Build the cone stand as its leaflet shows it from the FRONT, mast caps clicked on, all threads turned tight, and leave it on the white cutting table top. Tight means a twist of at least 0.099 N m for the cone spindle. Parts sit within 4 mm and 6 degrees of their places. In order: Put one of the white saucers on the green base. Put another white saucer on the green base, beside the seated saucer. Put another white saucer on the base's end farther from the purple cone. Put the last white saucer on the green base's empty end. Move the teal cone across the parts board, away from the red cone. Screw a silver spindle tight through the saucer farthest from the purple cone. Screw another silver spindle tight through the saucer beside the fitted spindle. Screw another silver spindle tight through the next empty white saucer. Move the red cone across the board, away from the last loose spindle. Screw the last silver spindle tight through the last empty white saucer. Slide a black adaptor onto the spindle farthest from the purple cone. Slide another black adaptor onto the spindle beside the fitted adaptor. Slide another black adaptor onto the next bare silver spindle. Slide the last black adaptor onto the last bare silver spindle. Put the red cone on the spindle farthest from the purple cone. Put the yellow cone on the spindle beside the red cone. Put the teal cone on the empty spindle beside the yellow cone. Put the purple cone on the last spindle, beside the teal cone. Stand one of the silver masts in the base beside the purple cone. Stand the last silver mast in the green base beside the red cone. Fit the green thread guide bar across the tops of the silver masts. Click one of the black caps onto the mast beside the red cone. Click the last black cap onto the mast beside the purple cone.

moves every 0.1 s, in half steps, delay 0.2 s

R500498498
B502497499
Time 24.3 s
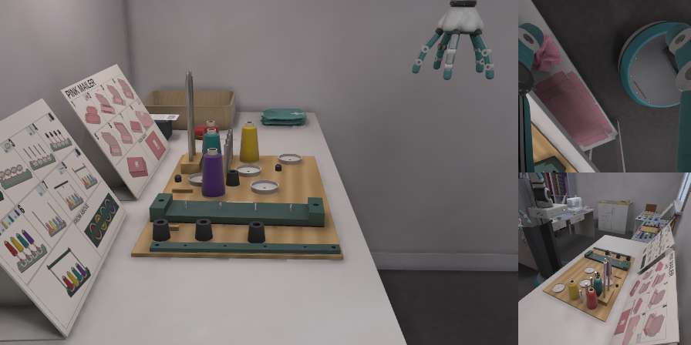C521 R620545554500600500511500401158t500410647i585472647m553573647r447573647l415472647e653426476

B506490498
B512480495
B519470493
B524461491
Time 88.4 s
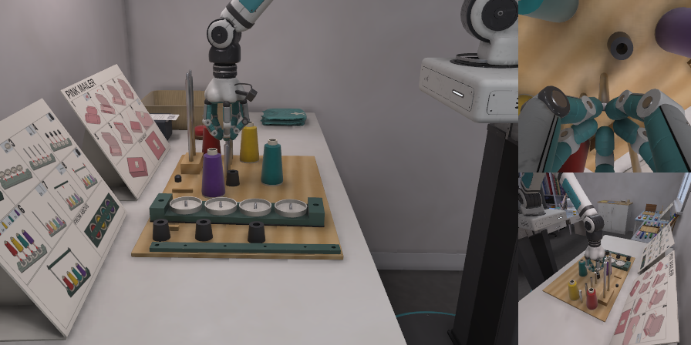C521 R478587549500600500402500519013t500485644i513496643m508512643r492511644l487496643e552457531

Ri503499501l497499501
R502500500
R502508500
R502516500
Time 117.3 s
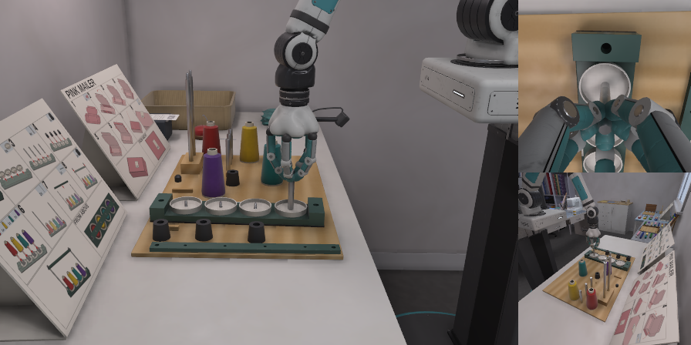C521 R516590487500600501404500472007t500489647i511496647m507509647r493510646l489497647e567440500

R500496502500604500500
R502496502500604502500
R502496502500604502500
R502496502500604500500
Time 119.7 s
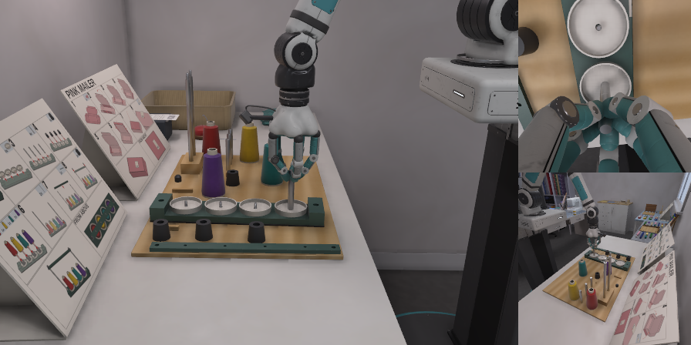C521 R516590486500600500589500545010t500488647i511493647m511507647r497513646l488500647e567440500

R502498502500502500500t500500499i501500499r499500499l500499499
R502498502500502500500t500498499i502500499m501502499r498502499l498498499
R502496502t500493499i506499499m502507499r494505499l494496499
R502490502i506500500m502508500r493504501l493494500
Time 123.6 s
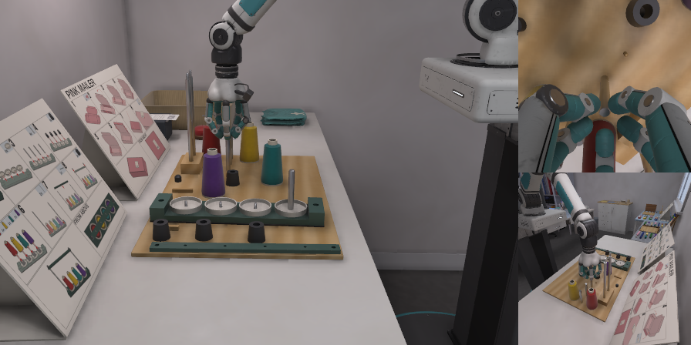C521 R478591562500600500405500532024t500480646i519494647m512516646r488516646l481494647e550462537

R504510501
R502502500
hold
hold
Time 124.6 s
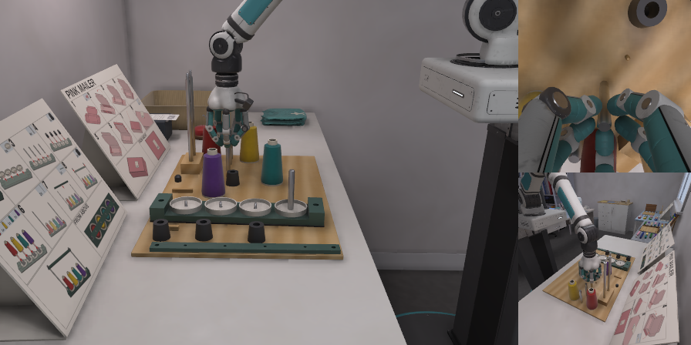C521 R478595562500600500405500532018t500483646i515495647m510514646r490514646l485495647e550463538

Rt500505500i495502500m497496500r503496500l505501500
Rt500505500i499500499m500499500r503496500l500500499
Rt500503498i494502496m497496497r503496497l506502496
Rt500506495i488504492m493491493r506491493l512504492
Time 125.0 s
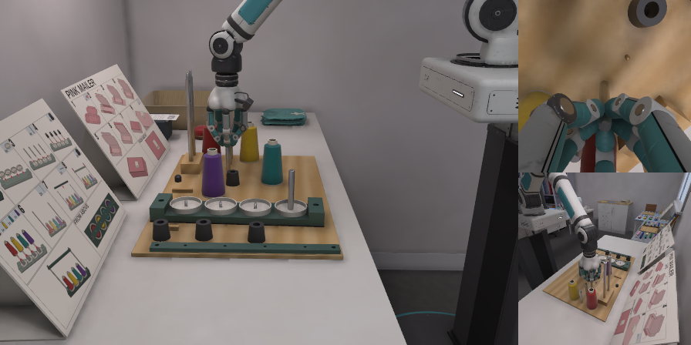C521 R478594562500600500405500532011t500487647i512496648m508511648r492511647l488496648e550463538

Rt500510493i483505490m490486490r509487490l517505490
hold
R502492500
R503472496500498500500
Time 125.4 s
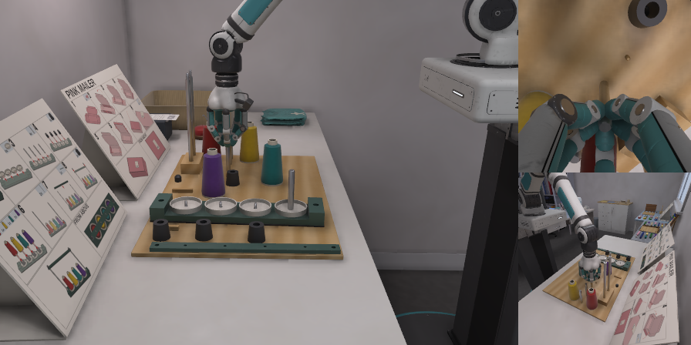C521 R478595562500600500405500532008t500488646i511496647m507510646r493510646l489496647e549463538

R504452488502492500500
R512446465502472500500
R518450438500450500500
R521454420500436498500
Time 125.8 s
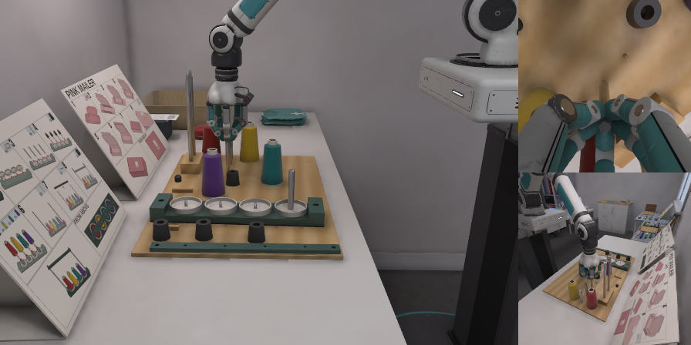C521 R479587559500600501403500523008t500488646i511496647m507510646r493510646l489496647e553457535

R525462411500428498500
R526474405498424500500
R526486405498422500500
R526494405500420498500
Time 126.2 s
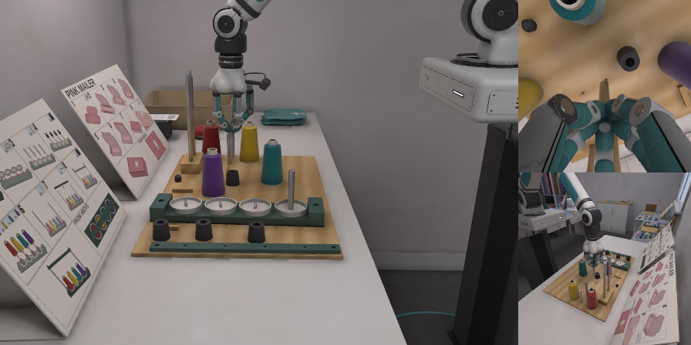C521 R483579542500600501402500479008t500488646i511496647m507510646r493510646l489496647e558448525

R526500403500420498500
R526500401498420500500
R526500401498420500500
R526500403498420500500
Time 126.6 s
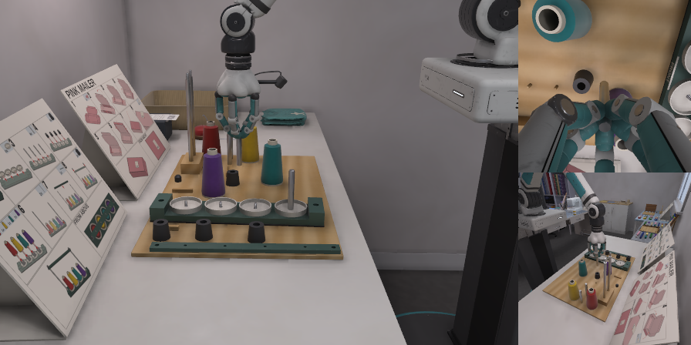C521 R488579521500600501431501427008t500488646i511496647m507510646r493510646l489496647e561444515

R528502403498420500500
R525508409500424500500
R523514419500432500500
R518522440498448500500
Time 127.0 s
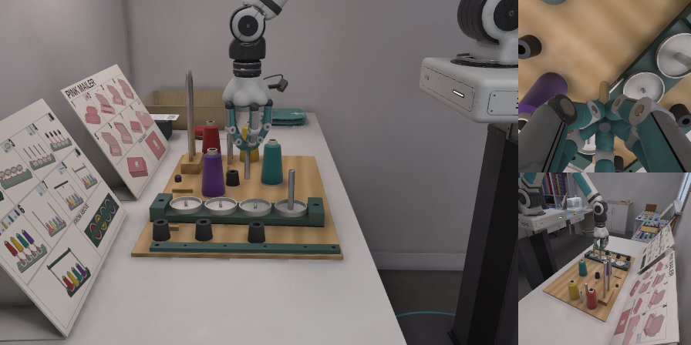C521 R494579500500600501485501401008t500488646i511496647m507510646r493510646l489496647e563443506

R512528462498466500500
R507520483498484500500
hold
hold
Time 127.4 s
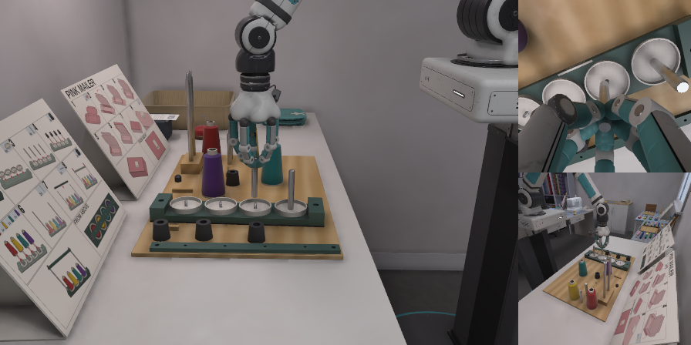C521 R497585488500600501519501402008t500488646i511496647m507510646r493510646l489496647e562445501

hold
Rr509488491l515506491
hold
hold
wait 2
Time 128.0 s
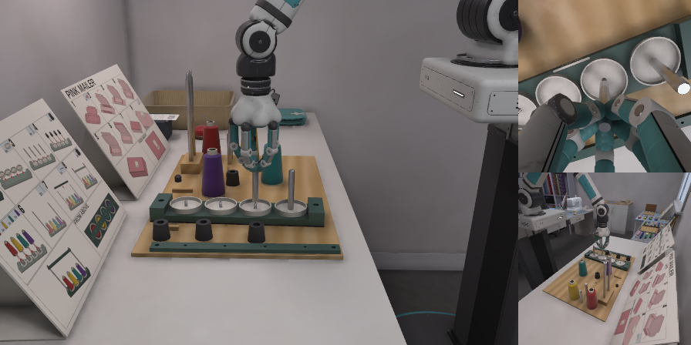C521 R497585488500600500519500402008t500488646i511496647m507510646r493510646l489496647e562445501

R501498504
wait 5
R504500503
R504502503
R504504501
R502506500
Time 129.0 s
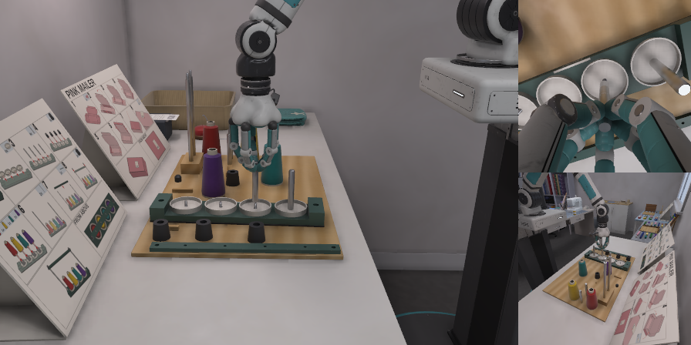C521 R497585488500600500519500402008t500488646i511496647m507510646r493510646l489496647e561445501

R502508502
R502508502
R502506502
R502506500
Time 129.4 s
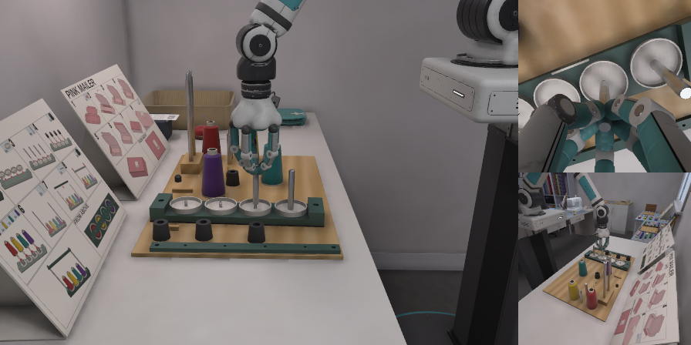C521 R497587488500600500519500402008t500488646i511496647m507510646r493510646l489496647e560446501

R502506502
R502502502
hold
hold
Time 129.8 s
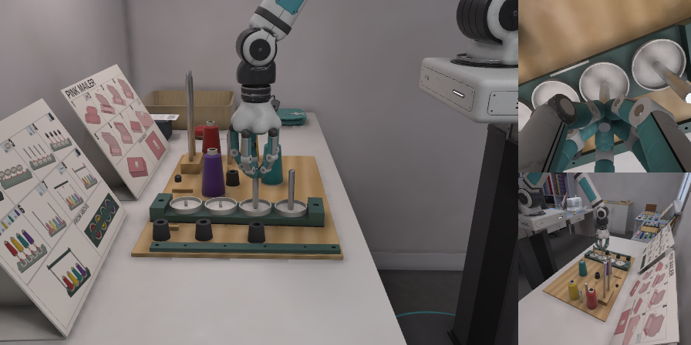C521 R497589488500600500519500402008t500488646i511496647m507510646r493510646l489496647e560447501

R502500502500542500500
R502500502500586500500
R502500500500604500500
R502500500500606500500
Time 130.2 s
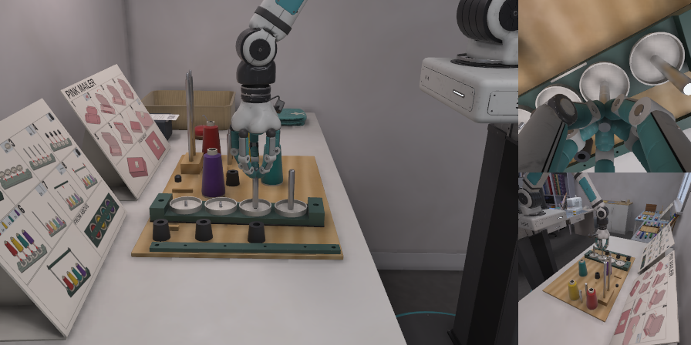C521 R497589488500600500489500401008t500488646i511496647m507510646r493510646l489497647e560447501

R502500502500606500500
R502500502500606500500
R502500502500604500500
R502500502500604500500r509488490l515504491
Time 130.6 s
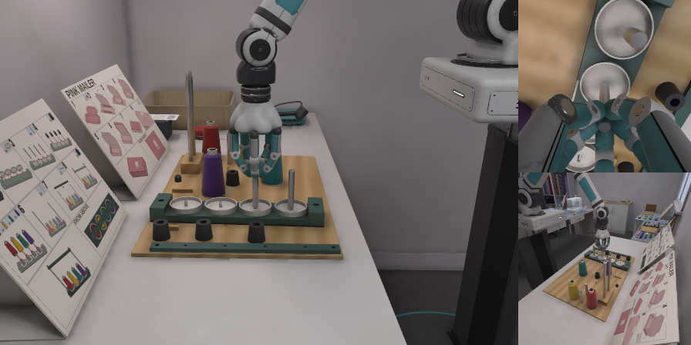C521 R497589488500600500417500445008t500488646i511496647m507509646r493510646l489497647e560447501

R502500502500606500500
R502500502500606500500
R502500502500604502500
R504500503500604502500
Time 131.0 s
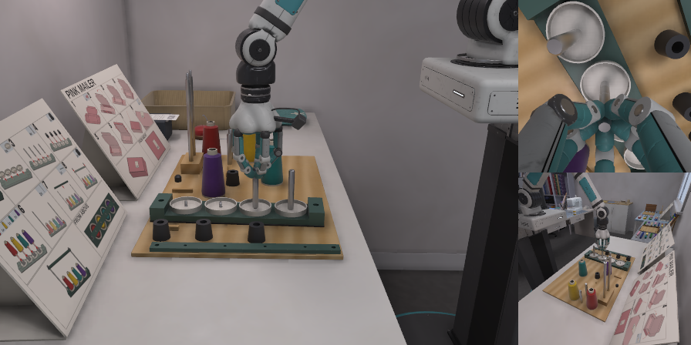C521 R497589488501600500401501510008t500488646i511496647m507509646r493510646l489496647e560447501

R504500501500604500500
R502500502500604500500
R502500502500604500500
R502500502500606500500
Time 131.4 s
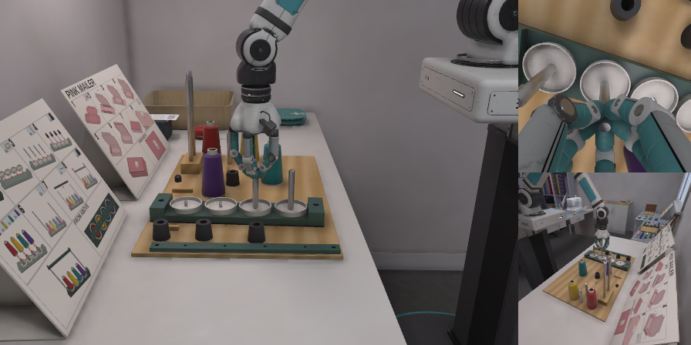C521 R497589488500600500436500577008t500488646i511496647m507509646r493510646l489496647e560447501

R502500502500606500500
R502500502500604502500
R504500503500604502500
R502500500500604500500
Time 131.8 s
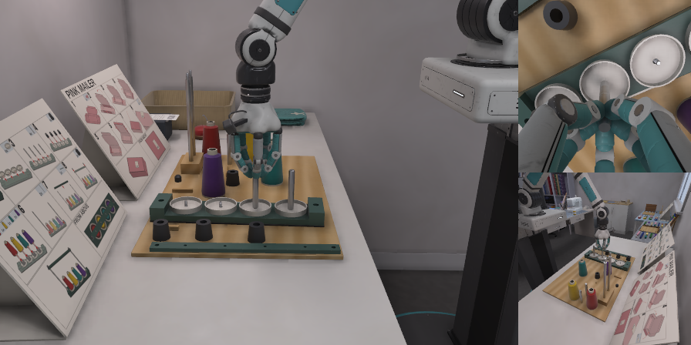C521 R497589488500600500509500600008t500488646i511496647m507509646r493510646l489496647e560447501

R502500502500604500500
R502500502500604500500
R502500500500600500500
R502500502500564500500
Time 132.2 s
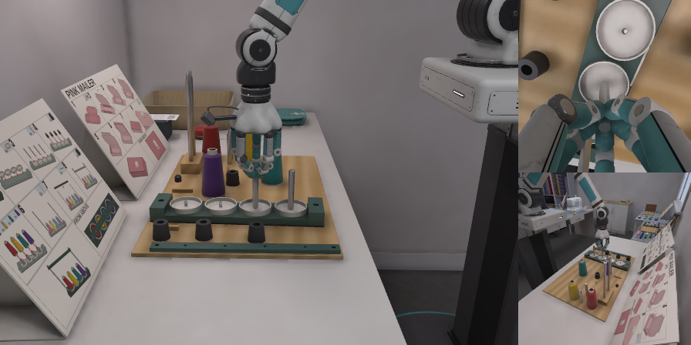C521 R497589488500600500577500564008t500488646i511496647m507509646r493510646l489496647e560447501

R502500502500524500500
hold
hold
R502500500500496500500t500508496i487504492m493490493r507490493l512504493
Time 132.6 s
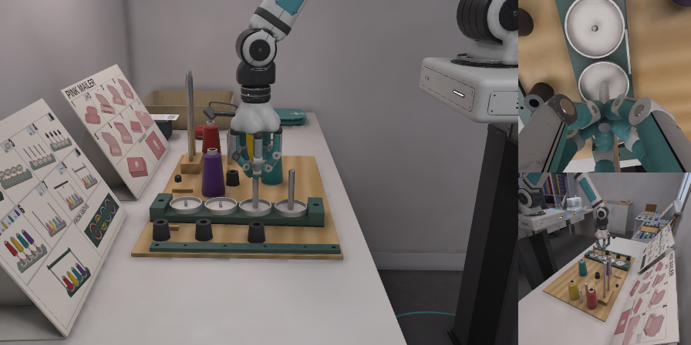C521 R497589488500600500592500539008t500488646i511496647m507509646r493510646l489496647e559447501

R502500500500490500500t500503499i495502498m497496498r503496498l505502498
R502500502500484500500t500499500i500499500m500501500r500501500l499500500
R504502503500476500500
R504502503500446500500t500499499i501499499m501500499r500500499
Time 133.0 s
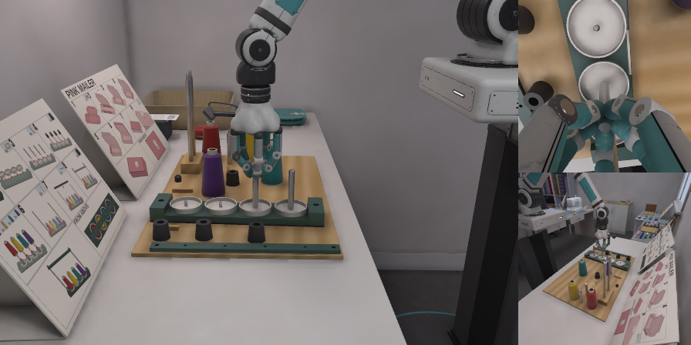C521 R497589488500600500590500545010t500487647i512496647m507511647r492511646l488496647e560447501

R502500500500412500500m501500499r500501499l499500499
R502498500500396500500t500498500i502499500m502502500r498502500l498499500
R502498502498394500500t500497500i503499500m502503500r498503500l497499500
R502498502498396500500
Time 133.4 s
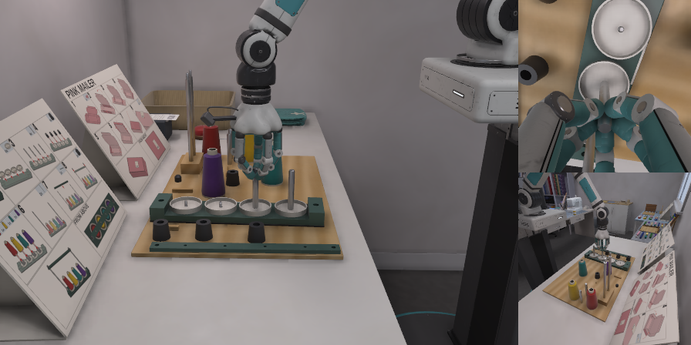C521 R497589488500600501552499585013t500486646i514495647m509512646r492512646l487495647e559447500

R502498502500396500500t500499500i502500500r500501500l498499500
R502498502500396500500r500500501
R502498502500396500500l499500500
R502498502500394500500r499500501
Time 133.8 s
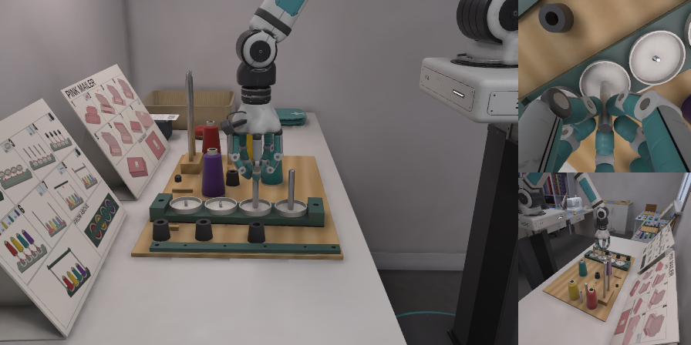C521 R497589488500600501477500597018t500483646i516494647m510514646r490514646l484494647e559447501

R502498500500394500500t500499500
R502498502498396500500
R502498502498396500500
R502498502500396500500
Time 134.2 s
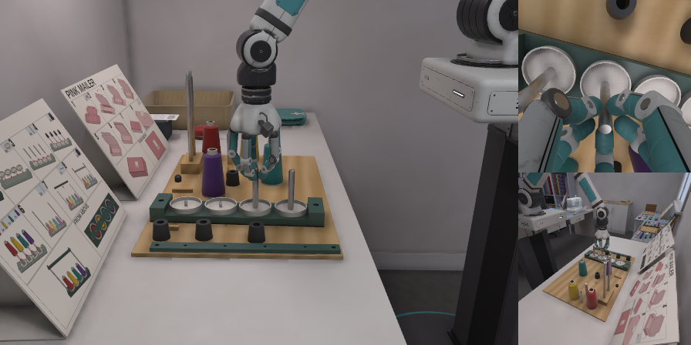C521 R497589488500600500410500544019t500482646i516494647m510514646r490514647l483495647e559447501

R502498500500396500500
R502498500500394500500
R502498502500394500500
R502498502500396500500
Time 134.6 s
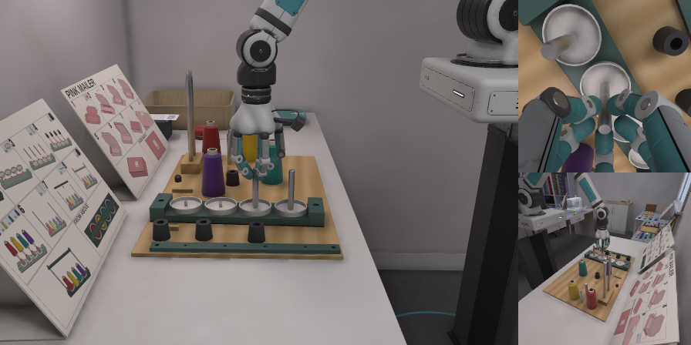C521 R497589488500600500406500467019t500482646i516494647m510514646r490514647l483495647e559447501

R502498502500396500500
R502498502500396500500
R502498502500396500500
R502498502500394500500
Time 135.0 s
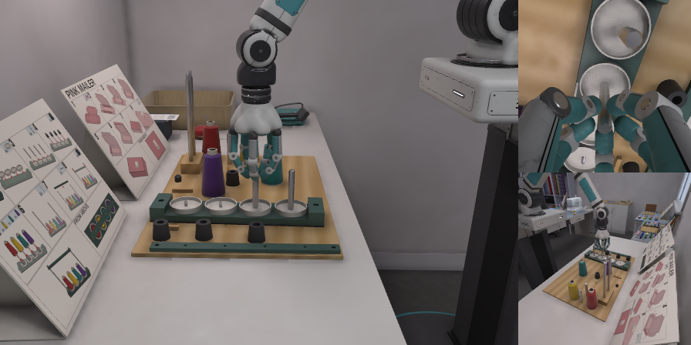C521 R497589488500600500447500415019t500482646i516494647m510514646r490514647l483495647e559447501

R502498502500394500500
R502498500500396500500
R502498500500396500500
R502498502500396500500
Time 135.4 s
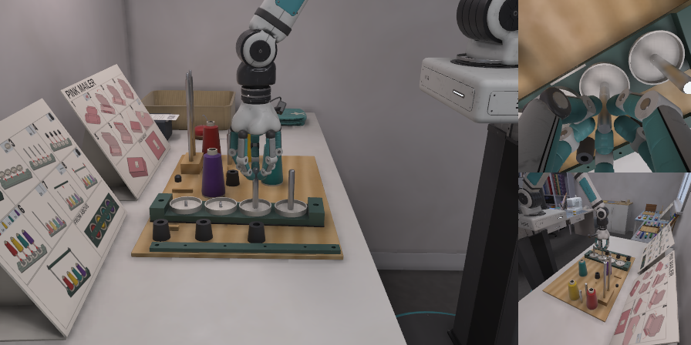C521 R497589488500600500523500403019t500482646i516494647m510514646r490514647l483495647e559447501

R502498502500396500500
R502498502500394500500
R502498502500394500500
R502498502500396500500
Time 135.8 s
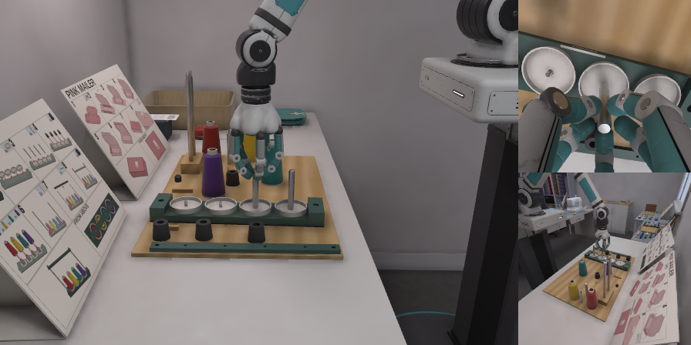C521 R497589488500600501585500447019t500482646i516494647m510514646r490514647l483495647e559447501

R502498502498424500500
R502498500498464500500
hold
hold
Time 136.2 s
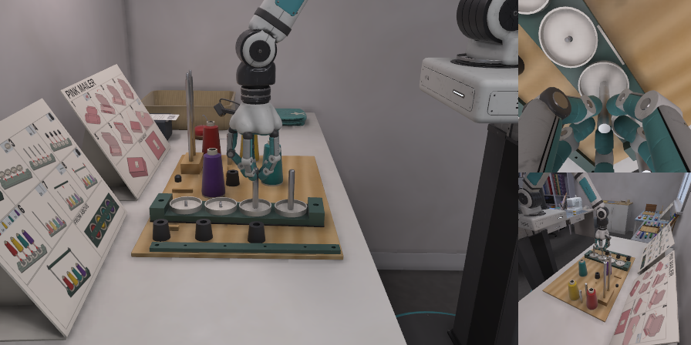C521 R497589488501600500600499500019t500482646i516494647m510514646r490514647l483495647e559447501

Ri499501500r501500500l501500500
R502498502500504500500t500503501i496502500m498497501r503497500l504501500
R502498502500510500500t500504501i495502500r504496500l505502500
R502498502500514500500t500505500i494502500m497496500r503495500l506502500
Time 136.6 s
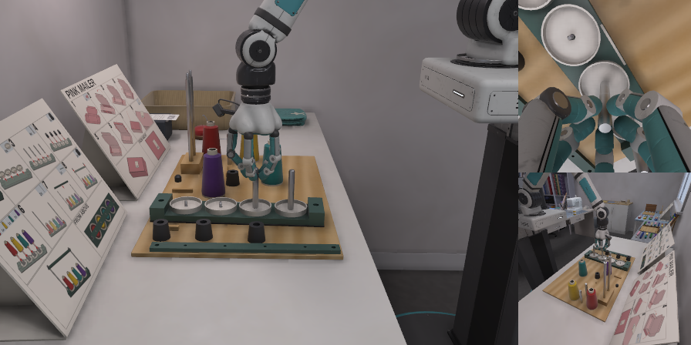C521 R497589488501600500600499499018t500483647i515495647m510514647r491513647l484495647e559447501

R502498502500522502500t500506499i494502499m496495499r503495499l506502499
R502498502500554502500t500506499i499500499m496495499r501499499l501500499
R502498502500586500500t500503499i494502497m497496498r503495497l505501497
R502500502500602500500t500506496i489504494m494492494r506491494l511503494
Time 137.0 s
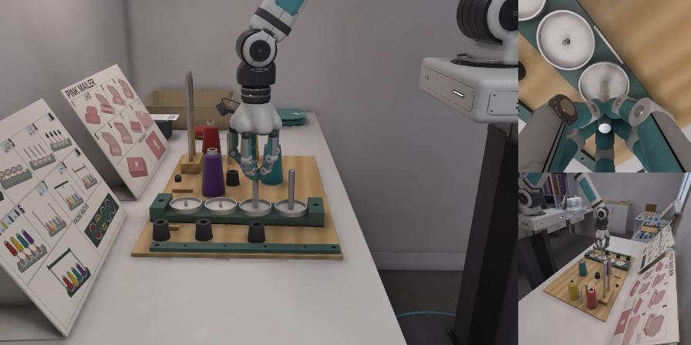C521 R497589488500600500595500468010t500487648i513496648m508510648r493511648l487496648e560447501

R502500500500604500500t500509494i484505491m491488491r509486491l516505491
R502498500500606500500t500510493i484505490m491488490r510486490l516505490
R502498502500606500500t500510494r509487491l515505491
R502498502500604500500
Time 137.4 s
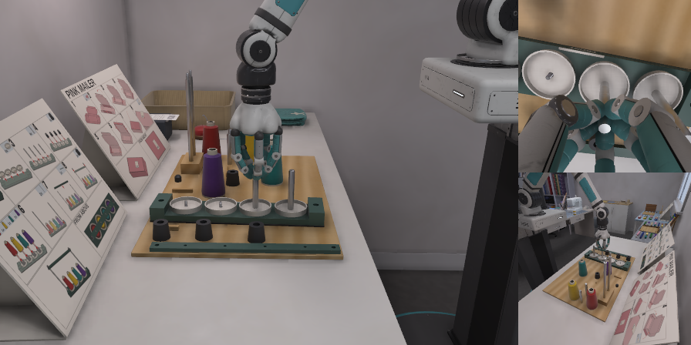C521 R497589488500600500553500415008t500488647i511496647m507509647r493510647l489496647e559447501

R502498502500604500500
R502498502500606500500
R502498502500606500500
R504498503500604500500
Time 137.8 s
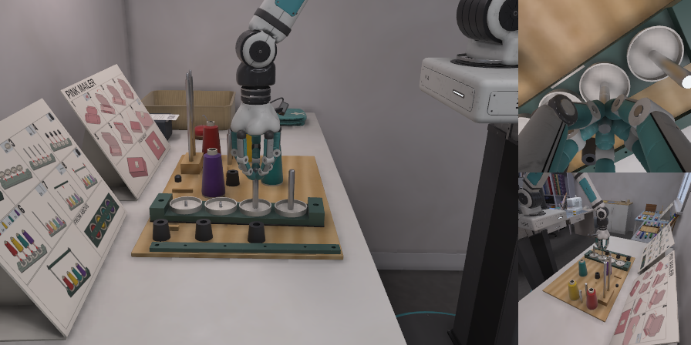C521 R497589488500600500468500405008t500488646i511496647m507510647r493510647l489497647e559447501

R504498503500604500500
R502498502500606500500
R502498500500606500500
R502498500500604502500
